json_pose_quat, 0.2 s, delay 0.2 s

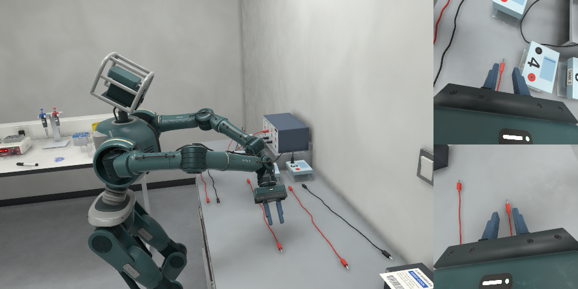R 600 -330 82, 12 -69 -72, -99 -16 -1, 30. L 546 115 89, -8 66 -75, 99 14 3, 30. Base. Camera 443 -1393 765, -3 94 -34, 100 1 -6
{"right": {"position": [0.600, -0.330, 0.082], "rotation": [0.241, 0.704, -0.603, 0.288], "gripper": 0.030}, "left": {"position": [0.546, 0.115, 0.089], "rotation": [0.260, -0.608, -0.710, -0.241], "gripper": 0.030}, "base": [0.000, 0.000, 0.000]}

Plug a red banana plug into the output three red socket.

{"right": {"position": [0.599, -0.338, 0.052], "rotation": [0.252, 0.695, -0.610, 0.285]}, "left": {"position": [0.542, 0.110, 0.051], "rotation": [0.283, -0.608, -0.698, -0.251]}}
